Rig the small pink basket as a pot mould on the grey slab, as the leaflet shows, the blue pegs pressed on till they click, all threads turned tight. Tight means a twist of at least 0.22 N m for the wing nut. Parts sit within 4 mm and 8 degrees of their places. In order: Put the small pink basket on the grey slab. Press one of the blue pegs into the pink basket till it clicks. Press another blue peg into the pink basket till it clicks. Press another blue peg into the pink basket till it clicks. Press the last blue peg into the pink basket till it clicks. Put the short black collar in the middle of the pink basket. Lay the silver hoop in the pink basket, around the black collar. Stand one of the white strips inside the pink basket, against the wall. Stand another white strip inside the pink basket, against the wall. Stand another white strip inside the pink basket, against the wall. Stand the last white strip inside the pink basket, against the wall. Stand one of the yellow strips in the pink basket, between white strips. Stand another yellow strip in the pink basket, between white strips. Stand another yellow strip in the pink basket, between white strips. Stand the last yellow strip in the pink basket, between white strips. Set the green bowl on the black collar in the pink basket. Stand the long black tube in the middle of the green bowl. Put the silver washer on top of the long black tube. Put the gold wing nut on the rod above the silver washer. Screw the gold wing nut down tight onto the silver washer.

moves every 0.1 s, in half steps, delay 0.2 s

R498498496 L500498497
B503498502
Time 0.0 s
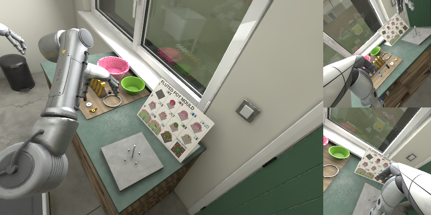C544 R459623383500600500590500544104t509490633i525612635m507613635r489613631e449598289 L346627429500600500410500456104t509510633i525388635m507387635r489387631e261620459

R500498497 L498498496 B511494507
B522488513
B533483518
B542479523
B548475527
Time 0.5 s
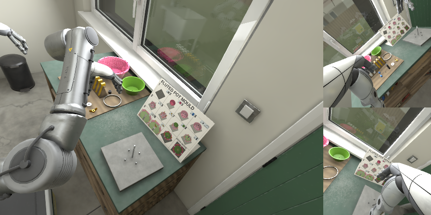C544 R463622386500600500588500547104t509490633i525612635m507613635r489613631e455598291 L350627429500600500411500453104t509510633i525388635m507387635r489387631e264619458

B552473529
B553473530
B551475529
B547476527
B540479523
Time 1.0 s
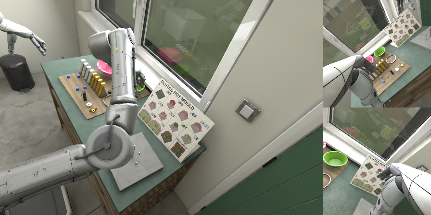C544 R486623402500600500583500556104t509490633i525612635m507613635r489613631e485598306 L369627433500600500417500444104t509510633i525388635m507387635r489387631e278620452

B532484518
B521489512
B510495506
hold
hold
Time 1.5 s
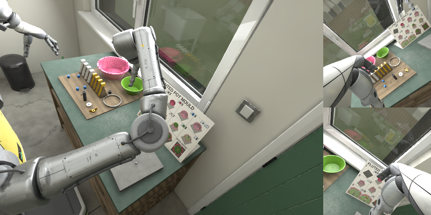C544 R500623414500600500579501561104t509490633i525612635m507613635r489613631e507598320 L380627437500600500421499439104t509510633i525388635m507387635r489387631e289620449

hold
hold
hold
hold
hold
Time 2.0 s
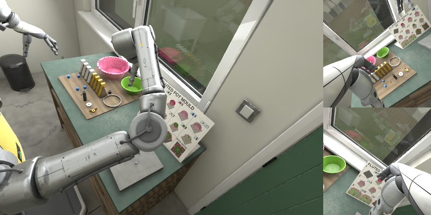C544 R499623414500600500579500561104t509490633i525612635m507613635r489613631e508598320 L379627437500600500421500439104t509510633i525388635m507387635r489387631e290620449

hold
hold
hold
L502498496499500499500
L507498496494500497500
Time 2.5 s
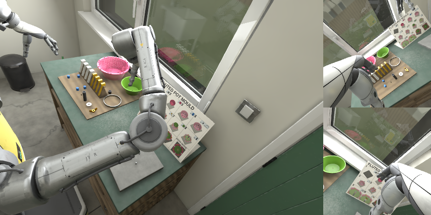C544 R499623414500600500579500561104t509490633i525612635m507613635r489613631e508598320 L379627437500600500421500439104t509510633i525388635m507387635r489387631e290620449

L516498493487498493500
L526496489482498487500
L536494488474496481500e507516507
L546490490464494476500e510522510
L553486492455492473500e511522509
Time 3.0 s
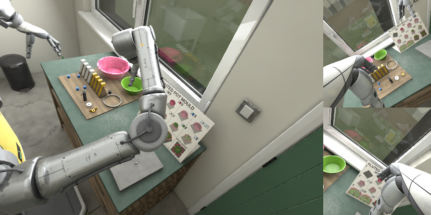C544 R499623414500600500579500561104t509490633i525612635m507613635r489613631e508598320 L384627435507599488422498438104t509510633i525388635m507387635r489387631e290620449

L561480495447488470500e511522509
L568472499439484467500e514528512
L573466511432480466500e515532513
L579460525425476464500e515534513
L582454543416470464500e521538516
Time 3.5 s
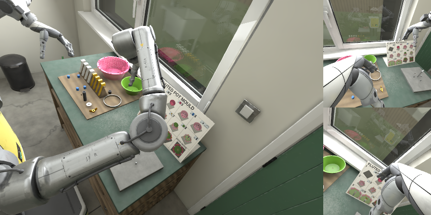C544 R499623414500600500579500561104t509490633i525612635m507613635r489613631e508598320 L402621433534577447427486433104t509510633i525388635m506387635r489387631e293625452

L583454567410464464500e524542516
L582460596403458465500e526542516
L578468627392452464500e529544516
L568470656378448461500e531550515
L544472678364444455500e529560511
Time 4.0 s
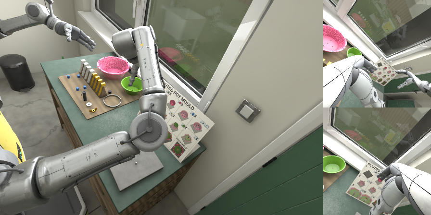C544 R499623414500600500579500561104t509490633i525612635m507613635r489613631e508598320 L426607451570503428439451438104t509510633i525388635m506387635r489387631e299634456

L517480690351446451500e528564506
L498496681347456449500e532550508
L500508651349468450500
L517510611353482455500
L532510574360490459500
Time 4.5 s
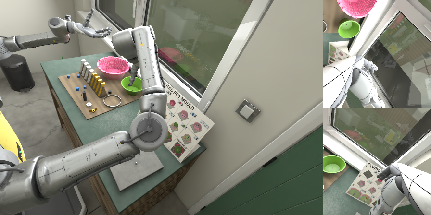C544 R499623414500600500579500561104t509490633i525612635m507613635r489613631e508598320 L434599504567428520427432499104t509510633i525388635m506387635r489387631e308648459

L534516550365492465500
L527528538369490467500e528430518
Re498502504 L516542529375484470500e524428513
L505552523381476473500e517428509
L491558514385470474500e511430503
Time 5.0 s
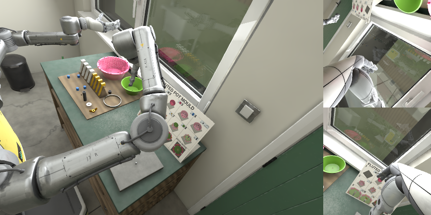C544 R499623414500600500579500561104t509490633i525612635m507613635r489613631e508598320 L441608525542487590409498542104t509510633i525388635m506387635r489387631e317637465

L482558504393466477500e508436500
L472558496403462479500e506442497
L463554490411458482500e500448494
L458550487421456484500e499454493
L458544485432456487500e500464494
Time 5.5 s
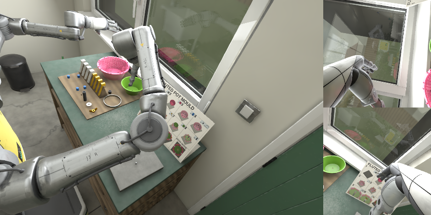C544 R499623414500600500579500561104t509490633i525612635m507613635r489613631e508598320 L436628528522567571409541489104t509510633i525388635m506387635r489387631e319620465

L461540482441458490500e502474496
L462532481449462493500e502478496
L467526482459466495500e499482496
L471518484469472496500e500486497
L478514485476478498500e501492499
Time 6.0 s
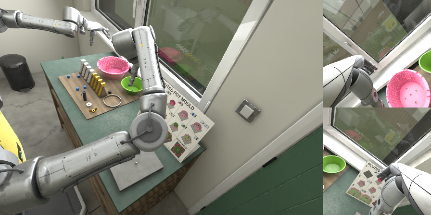C544 R499623414500600500579500561104t509490633i525612635m507613635r489613631e508598320 L424641523512595528429528435104t509510633i525388635m506387635r489387631e316610463

L485508490484486498500e503496500
L492502494492494500500
hold
hold
hold
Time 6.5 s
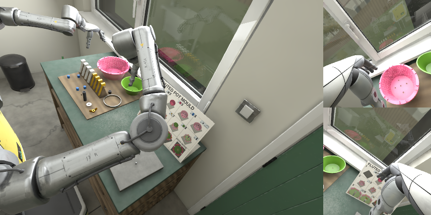C544 R499623414500600500579500561104t509490633i525612635m507613635r489613631e508598320 L420645520511599513440517421104t509510633i525388635m506387635r489387631e315607461

hold
L500496494
L500494494
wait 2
R503500477 L503486494501494499500t500499500i500501500m500501500r500501500
R508502456 L510484493506486497500t501496501i500504501m500504500r500504500
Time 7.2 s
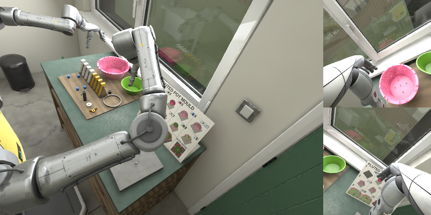C544 R499623414500600500579500561104t509490633i525612635m507613635r489613631e508598320 L420644520510599513440517422104t509510633i525388635m506387635r489387631e315607461

R516504433 L536520483510470496500t501493500i500507500m500508500r500508500
R521506420 L562564475516452493500t501491500i500509500m500510500r500510500
R522506416 L577588471520444492500t502490500i500510500m500511500r500510500
R522506416 L580592471521442494500t502490500i500510500m500511500r500510500
R521506414 L577592471521444496500t502490500i500510500m500511500r500511500
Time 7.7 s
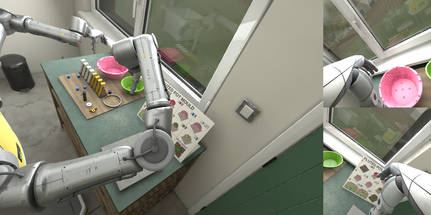C544 R502624399500600500579499561104t509490633i525612635m507613635r489613631e513599308 L429651517509596525465526410088t510501634i525397635m506397635r489396631e324612466

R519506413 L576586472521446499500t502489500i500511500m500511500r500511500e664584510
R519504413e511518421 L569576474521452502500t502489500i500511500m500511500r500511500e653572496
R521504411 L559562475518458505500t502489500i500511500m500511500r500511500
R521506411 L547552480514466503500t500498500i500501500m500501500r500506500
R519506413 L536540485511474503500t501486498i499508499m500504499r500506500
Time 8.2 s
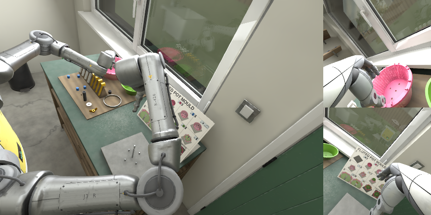C544 R508627377500600500579499561104t509490633i525612635m507613635r489613631e517603285 L448674512495590543511544411054t513485634i525414636m506414635r489413631e361634471

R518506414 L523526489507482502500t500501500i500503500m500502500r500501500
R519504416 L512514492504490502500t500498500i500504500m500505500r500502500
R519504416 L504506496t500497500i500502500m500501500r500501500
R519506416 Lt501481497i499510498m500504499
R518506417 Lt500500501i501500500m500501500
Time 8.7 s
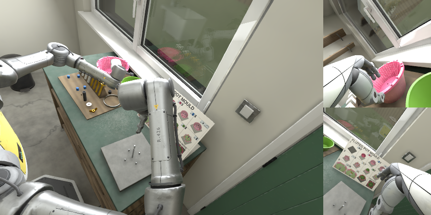C544 R515629353500600500579499561104t509490633i525612635m507613635r489613631e514605260 L456682509484587548526550418042t514479634i525421635m506420635r489420631e381644466

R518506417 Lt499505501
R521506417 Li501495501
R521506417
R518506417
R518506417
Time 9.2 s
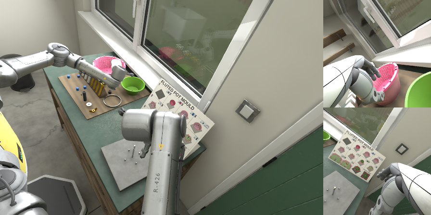C544 R521631330500600500579500561104t509490633i525612635m507613635r489613631e503605233 L456683509484587548526550418039t514477634i525422635m506422635r489421631e381644466

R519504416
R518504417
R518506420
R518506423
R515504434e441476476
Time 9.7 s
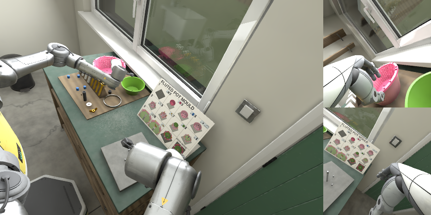C544 R526633308500600500579500562104t509490633i525612635m506613635r489613631e480595212 L456682509484587548526550418039t514477634i525422635m506422635r489421631e381644466

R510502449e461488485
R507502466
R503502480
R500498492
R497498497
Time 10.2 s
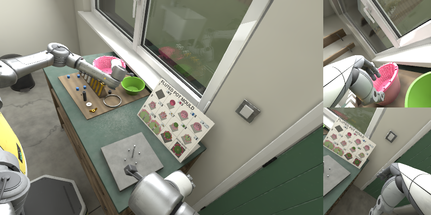C544 R530634293500600500579500561104t509490633i525612635m506613635r489613631e463587205 L456683509484587548526550418039t514477634i525422635m506422635r489421631e382644466

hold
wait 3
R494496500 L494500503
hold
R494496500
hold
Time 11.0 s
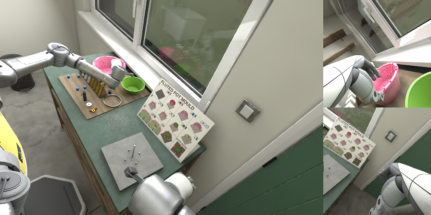C544 R530634293500600500579500561104t509490633i525612635m506613635r489613631e462587205 L455683509484586548526550418039t514477634i525422635m506422635r489421631e381644466

hold
L477500499
L455500499
L453500500e461492512
L466500499
L484498498
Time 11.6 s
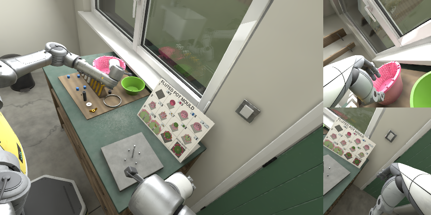C544 R530634293500600500579500561104t509490633i525612635m506613635r489613631e462587205 L451683509484586548526550418039t514477634i525422635m506422635r489421631e377645467

hold
hold
L497498500
L496500501
L494512505
